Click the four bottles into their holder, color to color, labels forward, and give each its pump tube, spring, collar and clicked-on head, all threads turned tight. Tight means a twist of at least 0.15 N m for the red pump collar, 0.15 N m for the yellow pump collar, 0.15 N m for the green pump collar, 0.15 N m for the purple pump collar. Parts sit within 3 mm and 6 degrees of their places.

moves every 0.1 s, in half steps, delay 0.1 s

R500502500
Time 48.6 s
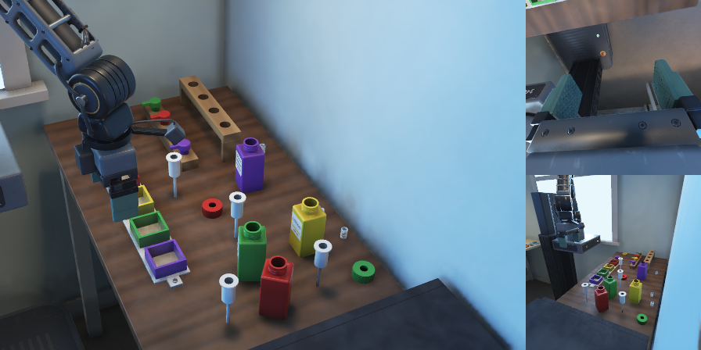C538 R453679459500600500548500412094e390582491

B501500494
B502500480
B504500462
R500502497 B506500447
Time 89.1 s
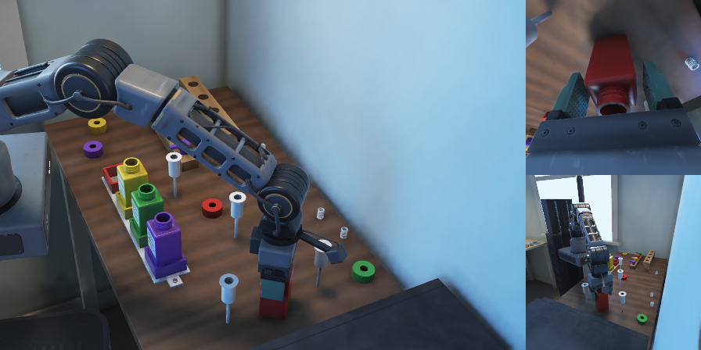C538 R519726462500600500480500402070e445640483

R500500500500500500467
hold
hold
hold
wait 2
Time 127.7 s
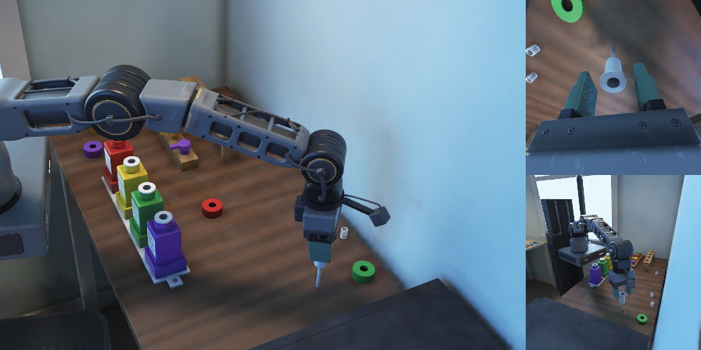C538 R540719475509600498478500403050e453655490

R499500502500500500476
hold
R500502500
hold
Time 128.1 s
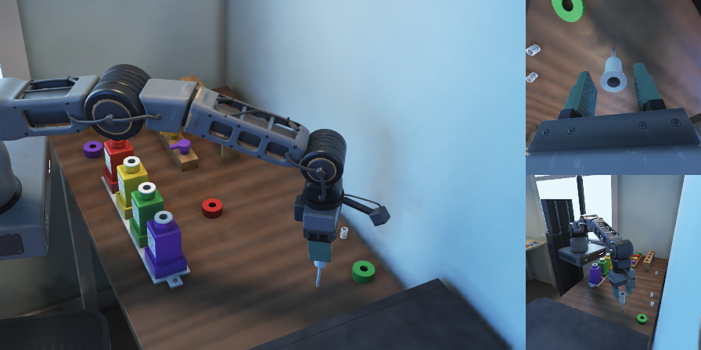C538 R539719476509600498478500403050e453655490

hold
hold
hold
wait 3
R497486503
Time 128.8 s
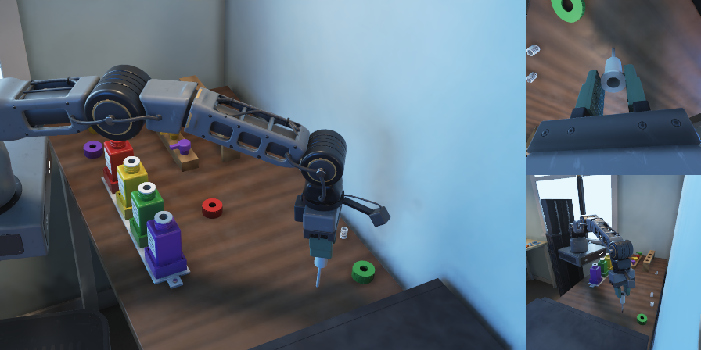C538 R539719476509600498478500403029e453655490

R492470506
R469464521
R447466536
R428470549
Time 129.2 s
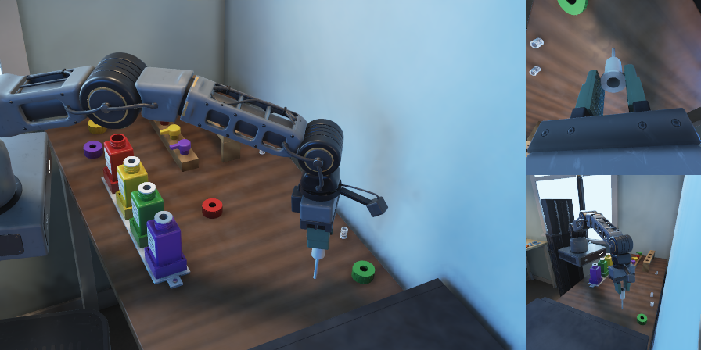C538 R537713478509600498477500403029e450647492

R421476554
R416476557
R415476559
R415478559
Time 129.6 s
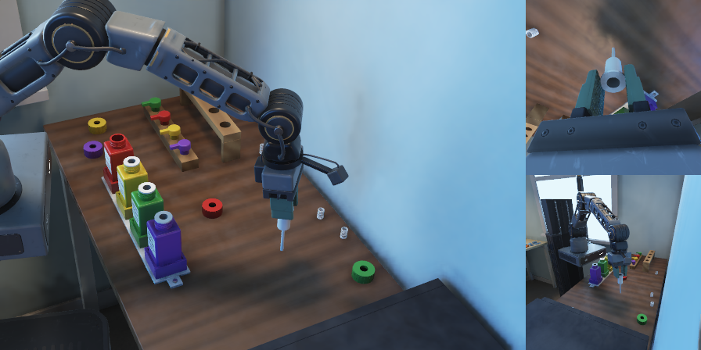C538 R520707489509600498477500403029e437625498

R416478557499500502500
R416478557
R416478560
R416478560
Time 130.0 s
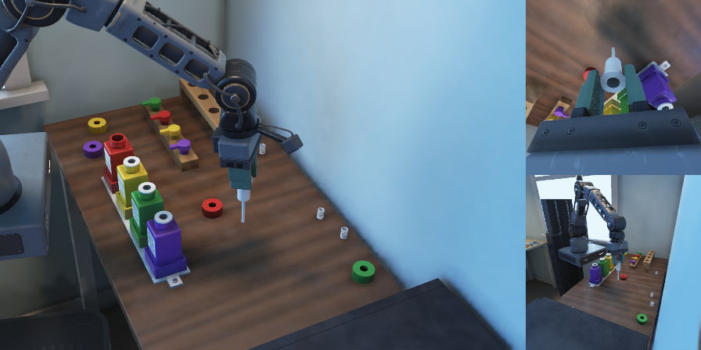C538 R501701502509600497477499403029e421611503

R416476557
R417478556
R417478559
R416476560
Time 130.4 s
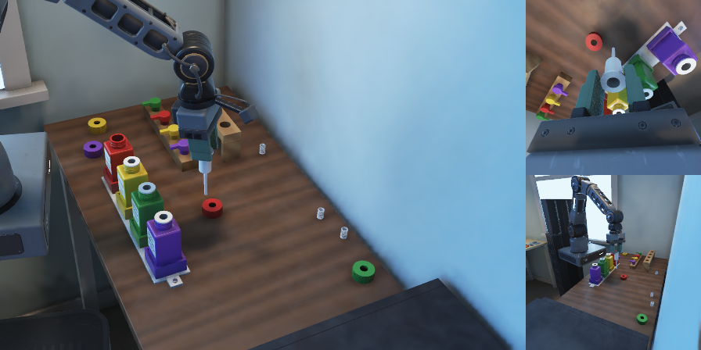C538 R482695514509600497477499403029e405603507

R416476557
R416478557
R417478559
R417476559
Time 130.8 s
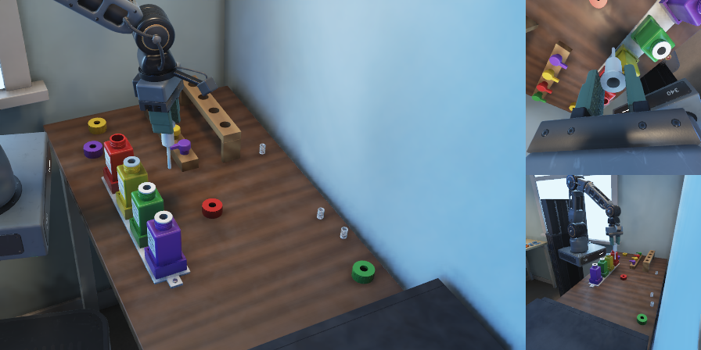C538 R463689527509600497477499403029e388599506

R417476559
R421478557
R428484552
R448504537
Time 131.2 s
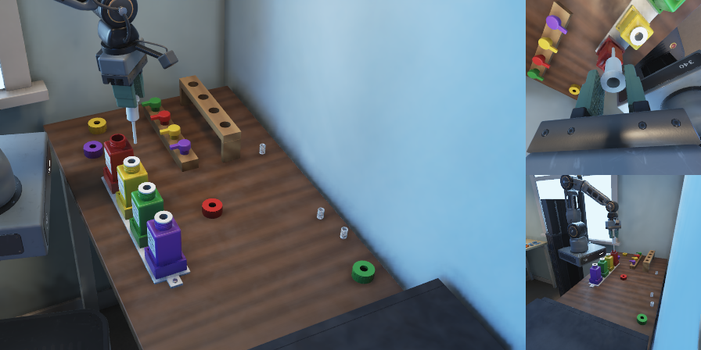C538 R443683541510600497478499403029e373598500

R470526524500500503500
R487544513
R496554505
R502554501
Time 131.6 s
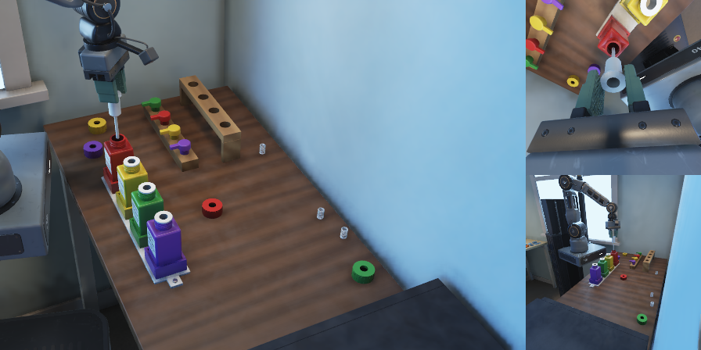C538 R437690545508600497478499403029e376598502

R502550501
R500540500
R500530500
R500518500
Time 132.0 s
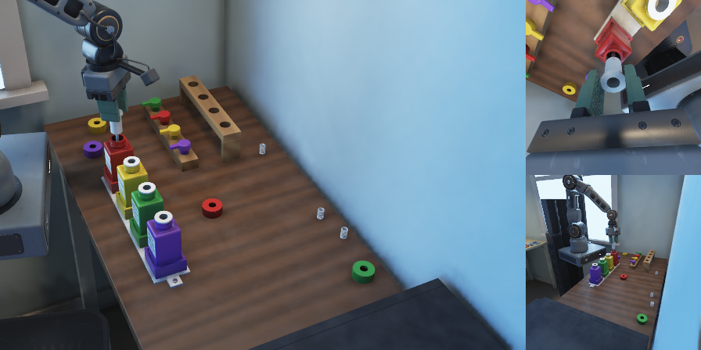C538 R437699546508600497477499403029e380598505

hold
hold
hold
R502504501
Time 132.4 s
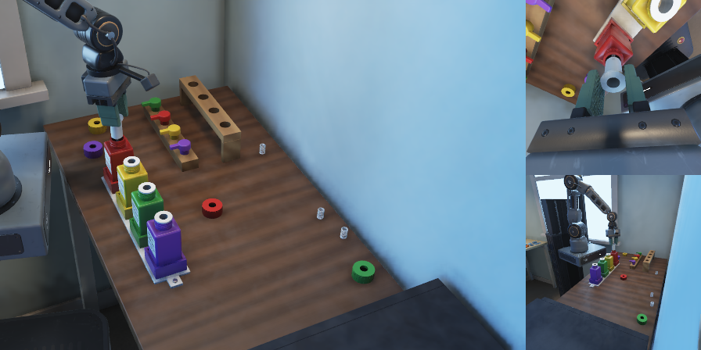C538 R437701545508600497478499403029e381598506

R502508501
R503512500
R501514498
R498512499
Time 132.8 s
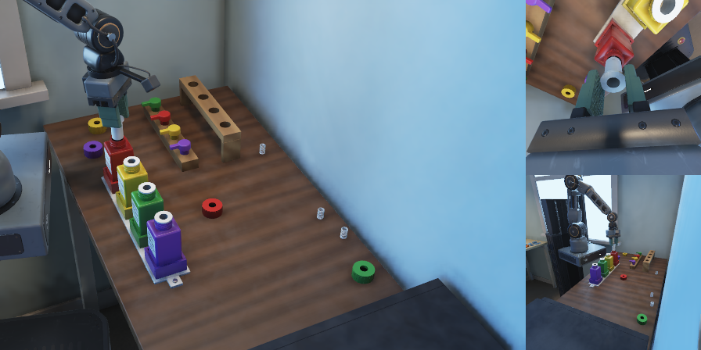C538 R437702546508600497478499403029e382598507

R500502500
hold
hold
hold
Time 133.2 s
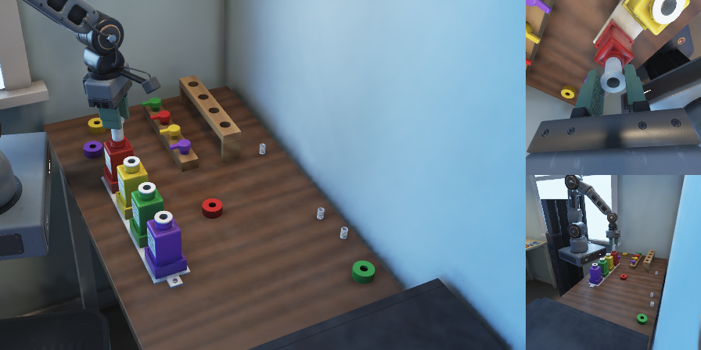C538 R437702546508600497478499403029e382598507

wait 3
R498500499
hold
R500504500
R500510500
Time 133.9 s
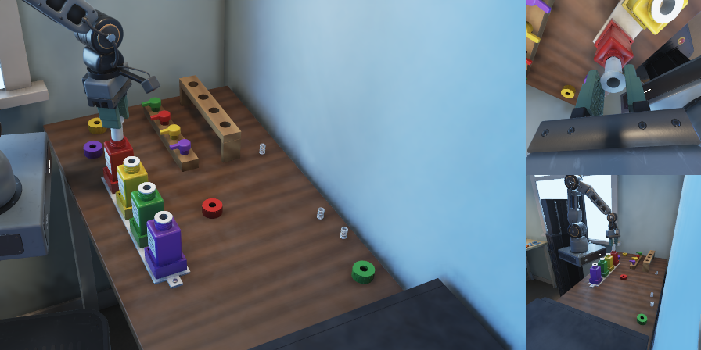C538 R437702545508600497478499403029e382598506

R500512500
R500512500
R502512501
R500512500
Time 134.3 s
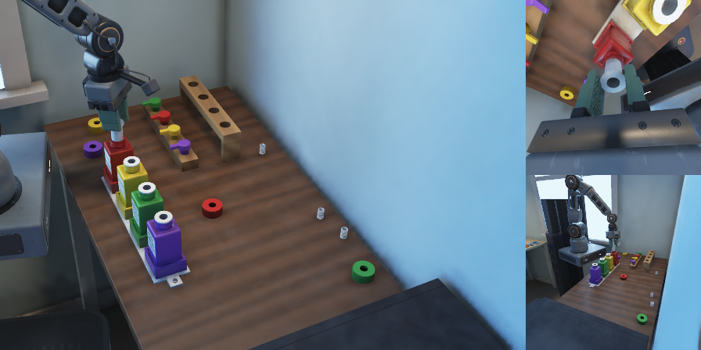C538 R437704545508600497478499403029e383598507

R500512500
R500512500
R500512500
R500510500
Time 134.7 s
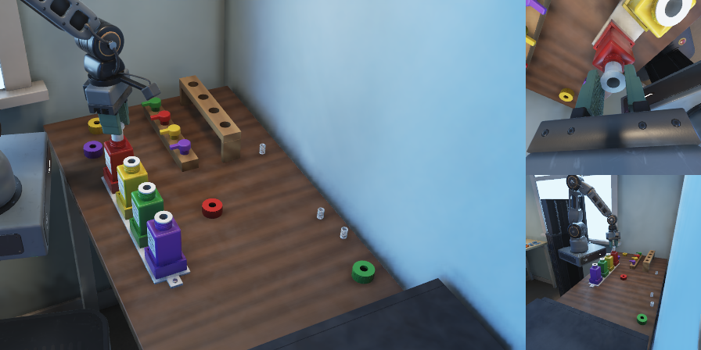C538 R437706546508600497478499403029e385599509

R500510500
R500512500
R500514500
R500512500
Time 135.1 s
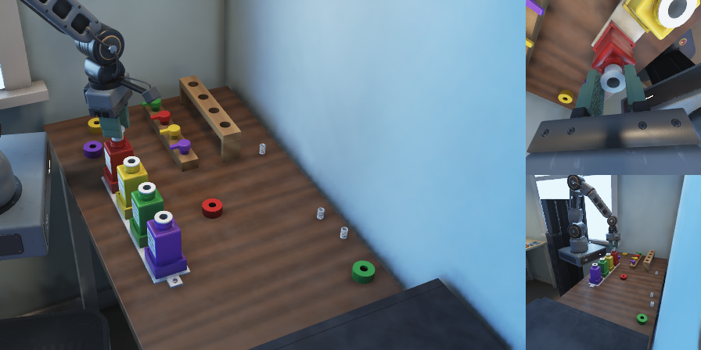C538 R437708546508600497477499403029e386599510

R500512500
R500512500
R500512500
R500510500
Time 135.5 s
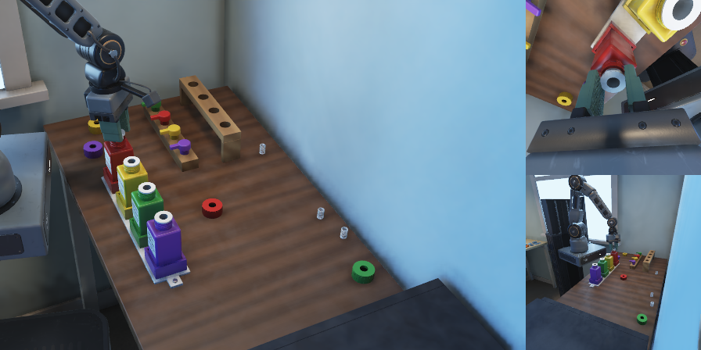C538 R437710546508600497477499403029e388599511

R500508500
hold
hold
hold
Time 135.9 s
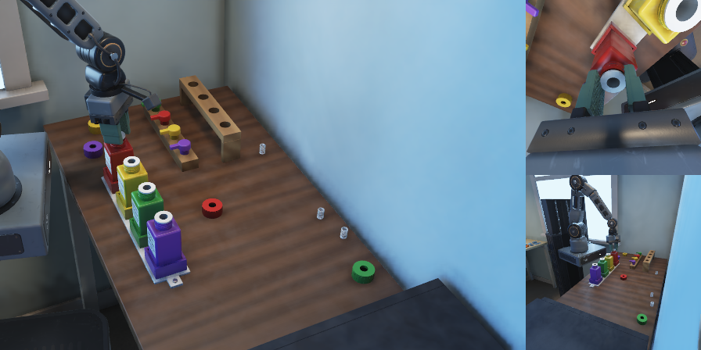C538 R437712546508600497478499403029e389599512

R500502500500500500517
hold
hold
hold
hold
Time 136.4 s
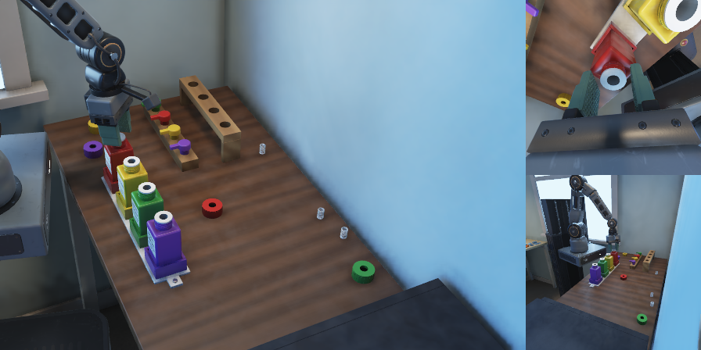C538 R437712546508600497478499403046e389599512

hold
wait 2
R503486500
R510474503500500500486
R534476515500498500500
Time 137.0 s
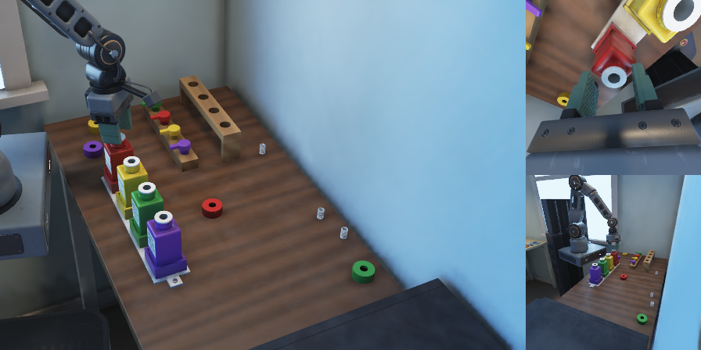C538 R438709546508600497478499403046e388599511

R564486530500496503500
R583498538500496503500
R592504540502494501500
R592508540502494501500
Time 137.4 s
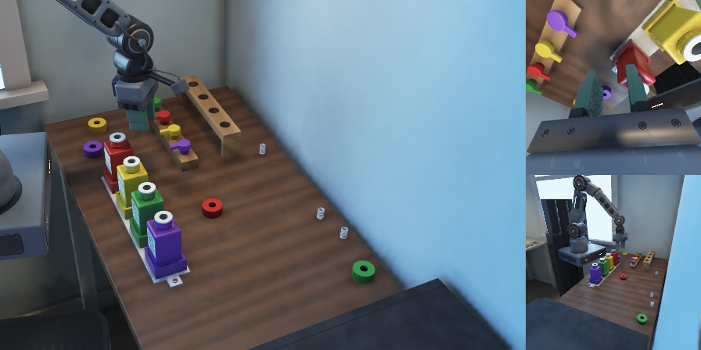C538 R452707552507600497480499402032e395601515

R593508541502496501500
R593508541502496501500
R595508542500494503500
R592510540500494503500
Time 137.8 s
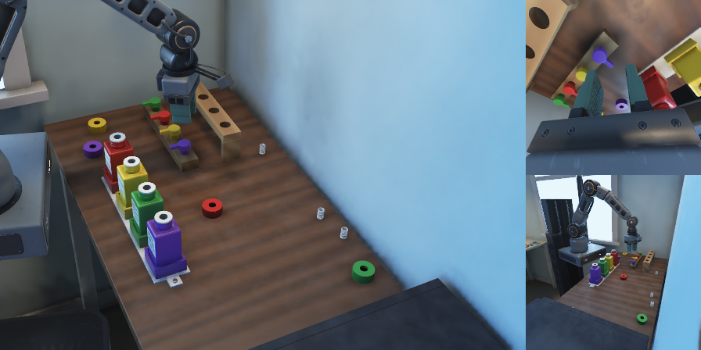C538 R473708562505600498484499401032e410608524

R593510541502494501500
R593516541502494501500
R589522540502494501500
R589534540502496501500
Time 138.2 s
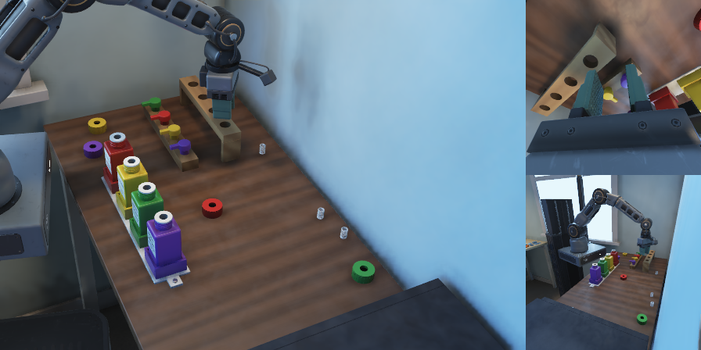C538 R493711571502600499489499401032e425620532

R583544538502496501500
R570562532502494501500
R553572523500494500500
R533570514500496500500
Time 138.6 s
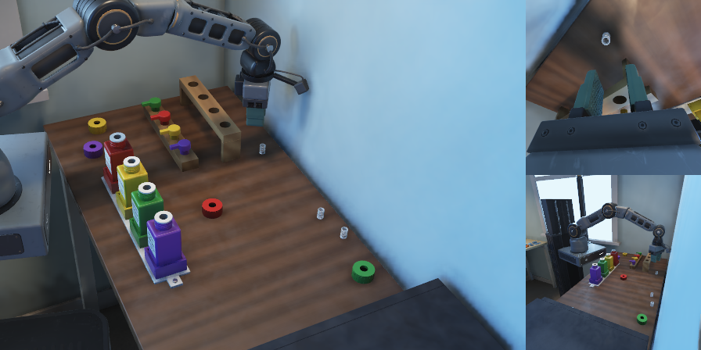C538 R510722579500600500493500400032e439641538

R515558507
R505542504501498498500
R502530501
R500518500
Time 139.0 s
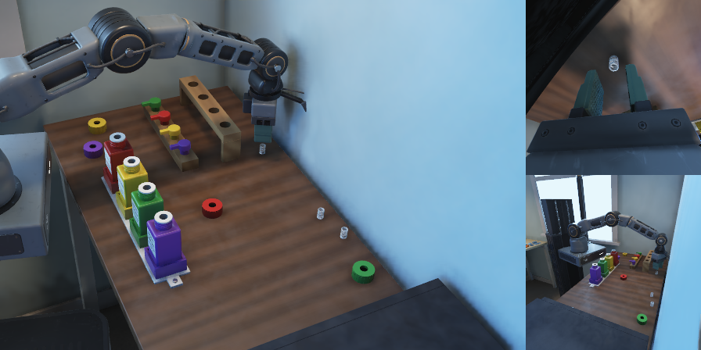C538 R513733580500600500495500400032e443654540

hold
hold
R498516499
R498530499
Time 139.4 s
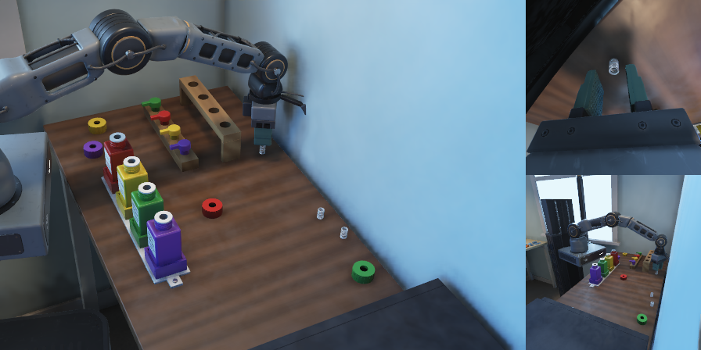C538 R513734580501600500495500400032e444655541

R498532499
R500526500
R500516500
hold
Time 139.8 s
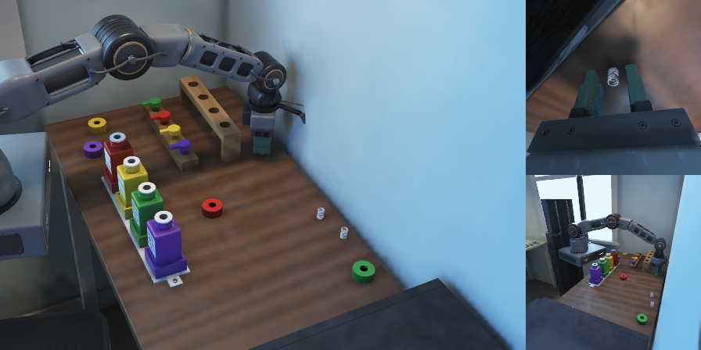C538 R513740580501600500495500400032e444658541

hold
R500502500499500502477
hold
hold
hold
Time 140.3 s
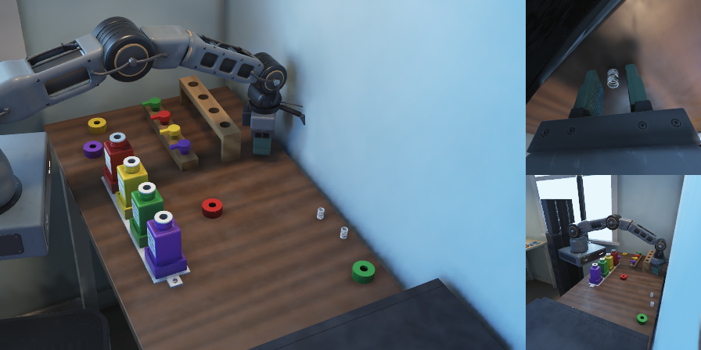C538 R513741580500600499495499400032e445659541

hold
hold
hold
hold
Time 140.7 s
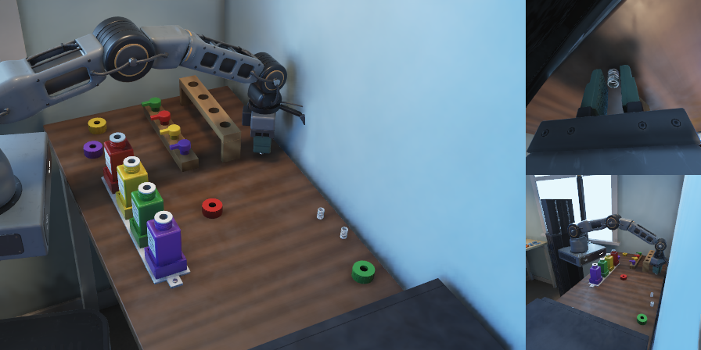C538 R513740580500600499495499400015e445659541

hold
hold
R500484500
R500464500
R497438500
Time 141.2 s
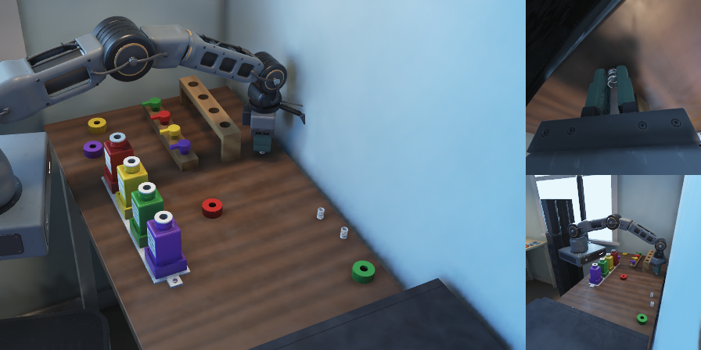C538 R513739580500600499495499400013e444658541

R494420498
R479410491
R458412481
R436424473
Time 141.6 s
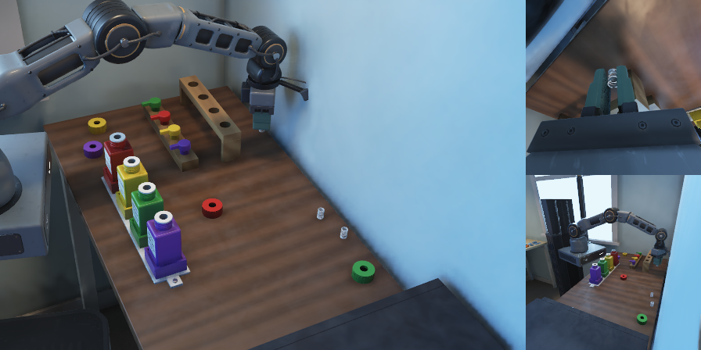C538 R511722579500600500495500400013e441646539

R420442465502500501500
R410458459
R404472456
R402484458
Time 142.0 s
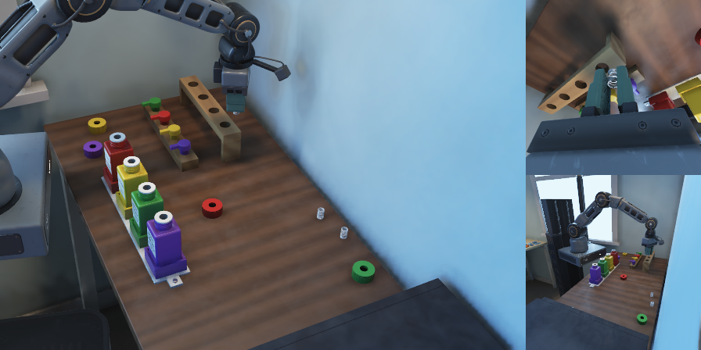C538 R494708572501600501495501400013e428623532

R401488457
R399492455
R401494457
R399494455
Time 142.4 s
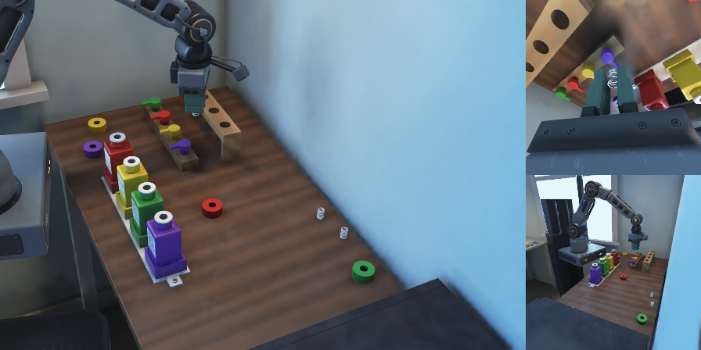C538 R470704561500600501495501400013e408606522

R399494455
R401494457
R405494458
R423500465
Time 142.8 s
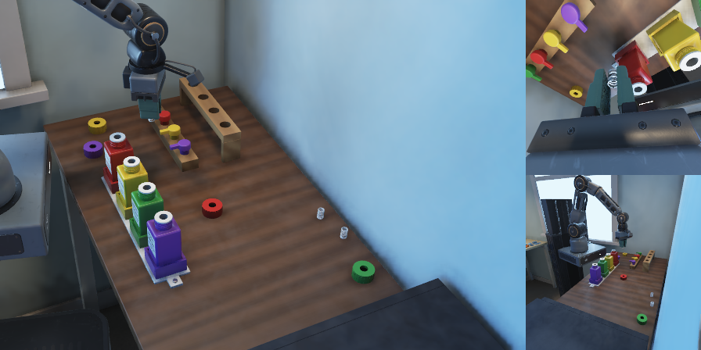C538 R451702552500600501495501400013e395601514

R441506474
R463514485
R481520492
R493516496
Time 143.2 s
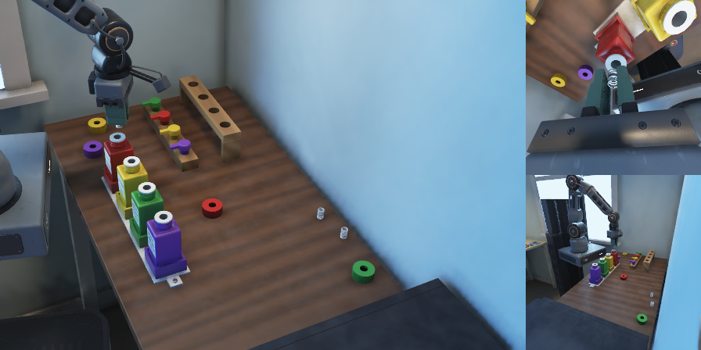C538 R438702546500600500495500400013e384599508

hold
hold
hold
hold
hold
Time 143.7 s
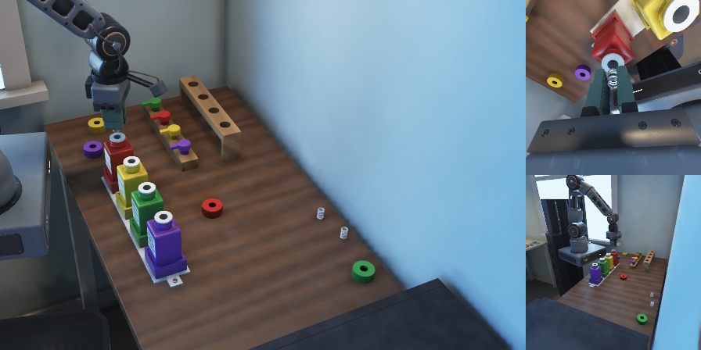C538 R437704546500600500495500400013e385599508

R502504501
R502508501
R502510501
R500512500
R500512500
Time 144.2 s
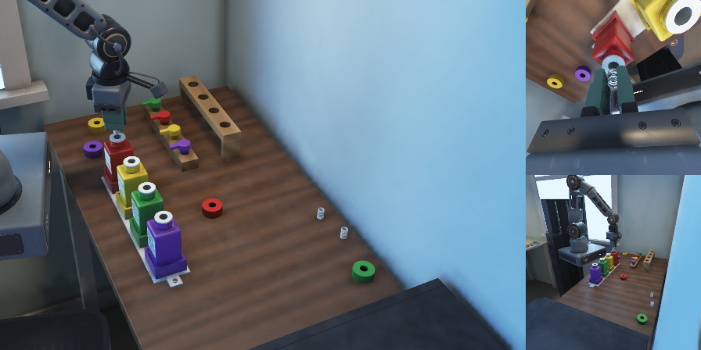C538 R437705546500600500495500400013e386599509

R500514500
R500514500
R500512500
R500512500
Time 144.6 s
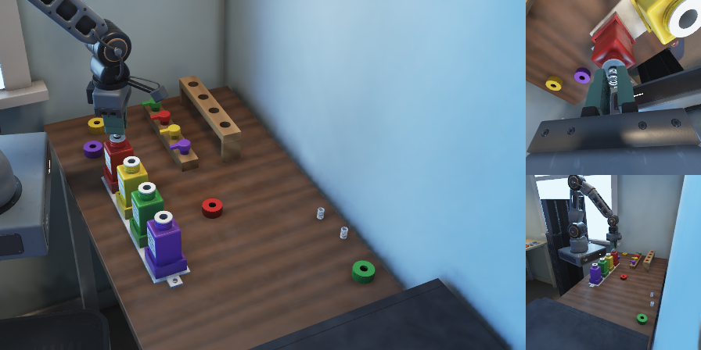C538 R437708546500600500495500400013e387599510

R500512500
R500514500
R500514500
R501510498
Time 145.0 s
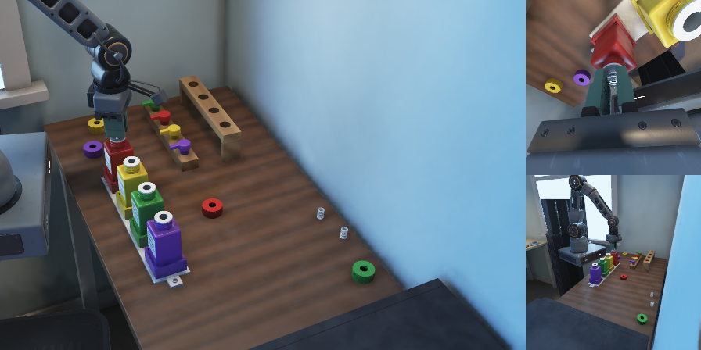C538 R437710546500600500495500400013e389599511

hold
hold
hold
R500502500500500500513
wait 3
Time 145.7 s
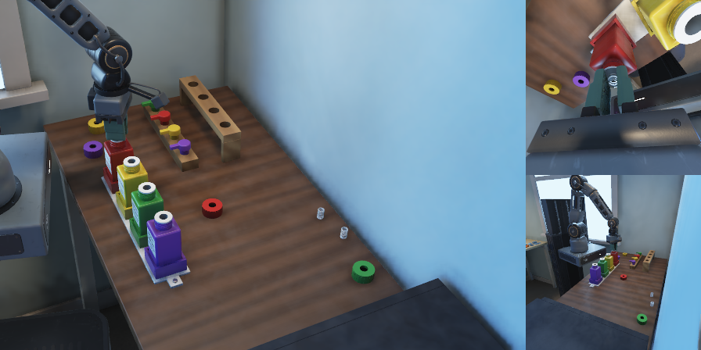C538 R437711546500600500495500400013e390599512

hold
hold
hold
hold
